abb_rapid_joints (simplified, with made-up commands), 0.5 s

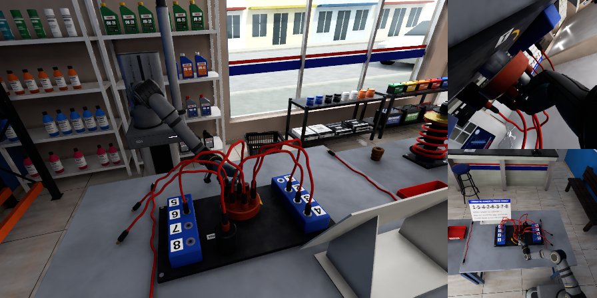R joints -10 73 29 87 -1 -73 -115, 622 267 103, 94 -34 5, 33 94 10, 10, tips 9 30 103, 17 51 105, 3 53 106. Torso joints 571. Base. Camera 1152 152 531, -86 18 -48, 24 97 -5
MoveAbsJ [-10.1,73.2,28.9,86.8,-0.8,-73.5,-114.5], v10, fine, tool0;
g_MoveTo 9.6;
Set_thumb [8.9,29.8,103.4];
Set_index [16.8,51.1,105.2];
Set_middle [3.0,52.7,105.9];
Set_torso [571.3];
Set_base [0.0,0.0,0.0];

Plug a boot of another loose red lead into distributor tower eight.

MoveAbsJ [-10.5,71.2,28.4,88.1,1.6,-70.6,-118.2], v20, fine, tool0;
g_MoveTo 0.0;
Set_thumb [8.8,29.4,103.6];
Set_index [16.7,52.2,105.1];
Set_middle [3.2,53.3,105.8];
Set_base [-0.1,0.0,0.0];
